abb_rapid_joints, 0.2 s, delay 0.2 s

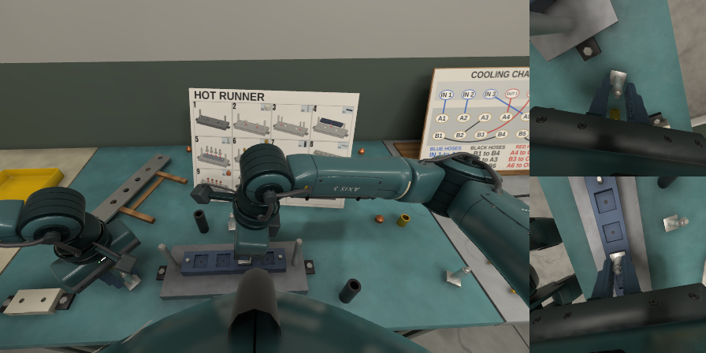R joints 69 18 -80 118 -108 90 7, 314 33 101, 0 20 -98, 100 0 0, 13. L joints 96 74 -121 136 -107 72 -64, 293 275 47, 0 0 -100, -78 62 0, 23. Torso joints 437. Base. Camera 110 -3 507, 70 -2 -71, -3 -100 0
T_ROB_R: MoveAbsJ [69.4,17.6,-80.5,118.5,-107.6,90.2,7.2], vmax, fine, tool0;
T_ROB_R: g_MoveTo 13.0;
T_ROB_L: MoveAbsJ [96.3,73.9,-120.5,135.8,-106.7,72.0,-64.4], vmax, fine, tool0;
T_ROB_L: g_MoveTo 23.3;
Set_torso [437.2];
Set_base [0.0,0.0,0.0];

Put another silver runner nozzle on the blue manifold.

T_ROB_R: MoveAbsJ [68.9,17.8,-81.0,118.3,-108.4,89.7,7.0], vmax, fine, tool0;
T_ROB_R: g_MoveTo 0.0;
T_ROB_L: MoveAbsJ [95.9,73.7,-120.6,135.6,-107.2,71.6,-64.4], vmax, fine, tool0;
T_ROB_L: g_MoveTo 0.0;
Set_base [-0.2,0.0,0.0];
